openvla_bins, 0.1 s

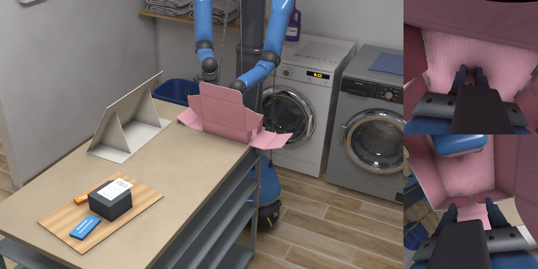R 45 -125 2269, 4 87 50, -51 45 -74, 64. L 162 -20 2241, 0 86 52, -86 -26 43, 24. Base. Camera 1169, -1 -85 -52

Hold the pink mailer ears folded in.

128 128 128 126 125 129 142 128 128 128 128 128 128 65 128 128 128
